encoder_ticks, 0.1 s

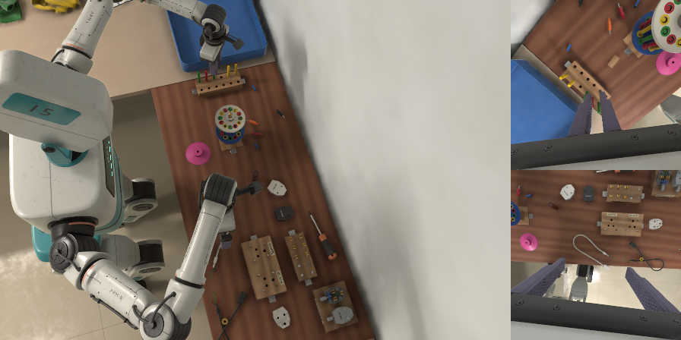R joints 119 45 -92 104 -65 102 -119, 409 -200 311, 0 0 -100, 0 -100 0, 128. L joints 118 58 -123 92 -75 81 -2, 482 368 158, -1 0 -100, -51 -86 1, 17. Torso joints 292. Base. Camera 366 -513 1514, 12 34 -93, 98 -19 6
3403,2562,997,3233,1305,3213,698,128,3390,2706,649,3094,1191,2971,2022,17,292,0,0,2048

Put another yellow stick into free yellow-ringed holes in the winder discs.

3403,2562,997,3233,1305,3213,697,128,3320,2661,660,2946,1203,2949,1882,17,292,0,0,2048
